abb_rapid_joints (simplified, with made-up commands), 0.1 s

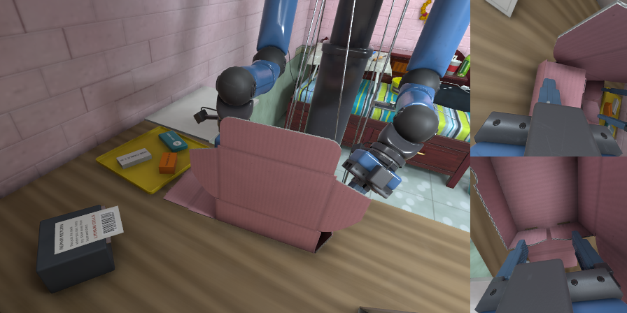R joints -2 13 90 0 -103 -88, 518 -201 882, 2 -1 -100, 100 0 2, 81. L joints -11 0 99 21 -62 16, 544 53 897, 53 -42 -74, 0 -87 50, 0. Torso joints 743. Base. Camera 992 -30 1300, -77 -26 -58, -35 93 5
T_ROB_R: MoveAbsJ [-2.0,13.5,90.4,-0.5,-102.9,-88.0], v10, fine, tool0;
T_ROB_R: g_MoveTo 80.7;
T_ROB_L: MoveAbsJ [-11.2,0.1,99.2,20.8,-62.0,16.4], v10, fine, tool0;
T_ROB_L: g_MoveTo 0.0;
Set_torso [743.0];
Set_base [0.0,0.0,0.0];

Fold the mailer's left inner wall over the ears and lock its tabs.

T_ROB_R: MoveAbsJ [-1.8,14.1,87.2,-0.3,-101.5,-88.4], v150, fine, tool0;
T_ROB_R: g_MoveTo 81.6;
T_ROB_L: MoveAbsJ [-13.4,-0.1,98.8,18.6,-59.0,19.0], v100, fine, tool0;
Set_torso [741.9];
